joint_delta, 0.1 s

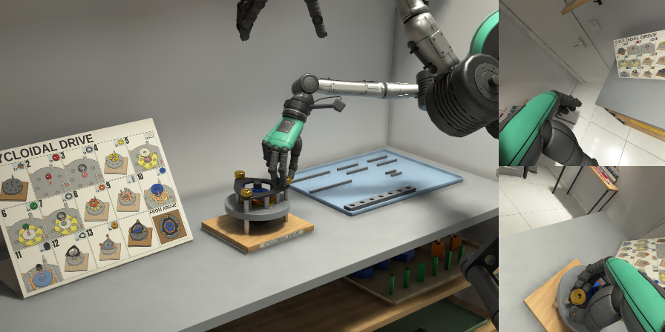R joints 27 57 -21 90 85 -69 -47, 492 -325 933, 1 -1 -100, 57 82 0, 29, tips 15 25 124, 24 68 125, 6 69 125, -10 40 63, -22 39 55. L joints 98 27 -38 79 52 -115 30, 540 187 1366, 0 1 -100, -100 0 0, 96, tips 15 12 123, 21 -106 124, 4 -106 125, -13 -107 122, -28 -104 102. Torso joints 330. Base. Camera 624 1385 1572, -2 -94 -34, -100 3 0

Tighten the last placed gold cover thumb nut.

R628430439349555321206499t500500500i500500500m500500500r500500503l501499503 L500500500499500500500500 B500500500
